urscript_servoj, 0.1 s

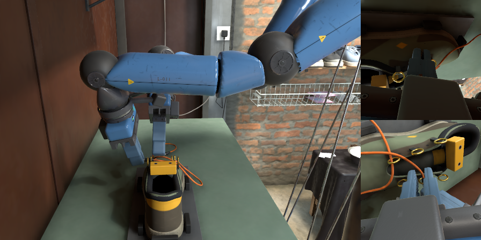R joints -19 27 80 29 -90 -151, 582 74 134, 8 54 -84, 7 84 55, 13. L joints -8 48 44 15 -105 2, 633 85 121, -25 -23 -94, -10 -96 26, 3. Torso joints 704. Base. Camera 622 698 431, -13 -93 -34, -99 14 0
servoj([-0.3369, 0.4724, 1.4033, 0.5035, -1.5773, -2.6332]) # right
rq_move(219) # right
servoj([-0.1310, 0.8428, 0.7748, 0.2699, -1.8373, 0.0366]) # left
rq_move(248) # left
set_torso([0.704])
set_base([0.000, 0.000, 0.0000])

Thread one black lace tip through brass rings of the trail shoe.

servoj([-0.3340, 0.4683, 1.4293, 0.4771, -1.5558, -2.6276]) # right
servoj([-0.1371, 0.8885, 0.7040, 0.2570, -1.7774, -0.0028]) # left
rq_move(255) # left
set_base([0.000, 0.000, -0.0003])
